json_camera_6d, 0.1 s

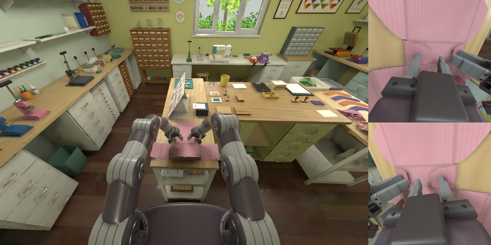R 59 124 927, -41 52 75, 91 26 32, 44. L -42 124 927, 42 54 73, 91 -22 -36, 45. Base. Camera 769, 0 -72 -70
{"right": {"position": [0.059, 0.124, 0.927], "rotation": [0.031, -0.813, 0.581, 0.912, 0.261, 0.317], "gripper": 0.044}, "left": {"position": [-0.042, 0.124, 0.927], "rotation": [0.040, -0.810, 0.585, 0.907, -0.216, -0.362], "gripper": 0.045}, "base": [0.000, 0.000, 0.000]}

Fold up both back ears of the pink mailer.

{"right": {"position": [0.070, 0.110, 0.913], "rotation": [0.035, -0.814, 0.579, 0.944, 0.217, 0.249], "gripper": 0.045}, "left": {"position": [-0.054, 0.110, 0.914], "rotation": [0.038, -0.808, 0.588, 0.942, -0.168, -0.292], "gripper": 0.045}, "base": [0.000, 0.000, 0.000]}
